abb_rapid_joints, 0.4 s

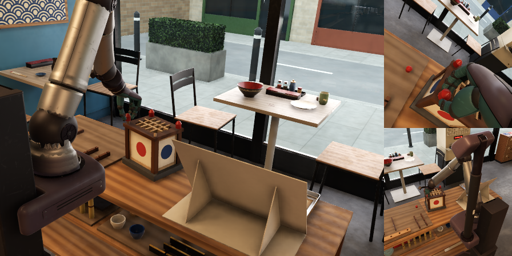R joints -3 29 29 111 -79 32 96, 524 186 1050, 0 -1 -100, 100 -7 0, 17, tips 16 31 124, 23 64 125, 7 62 125, -10 41 62, -22 40 56. Torso joints 788. Base. Camera -459 -744 1580, 77 50 -39, 56 -83 5
MoveAbsJ [-3.3,29.4,29.1,111.3,-79.0,31.5,96.2], vmax, fine, tool0;
g_MoveTo 16.9;
Set_thumb [16.1,30.7,124.4];
Set_index [23.5,63.5,125.3];
Set_middle [6.6,61.5,125.1];
Set_ring [-10.2,40.8,62.0];
Set_little [-21.6,39.8,56.2];
Set_torso [787.8];
Set_base [0.0,0.0,0.0];

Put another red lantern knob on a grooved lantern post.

MoveAbsJ [-4.3,30.6,27.9,111.5,-81.8,31.1,99.1], vmax, fine, tool0;
g_MoveTo 29.7;
Set_thumb [16.0,22.6,124.5];
Set_index [24.0,71.4,125.4];
Set_middle [6.6,70.4,125.2];
Set_ring [-10.3,40.9,61.6];
Set_little [-21.2,39.8,56.3];
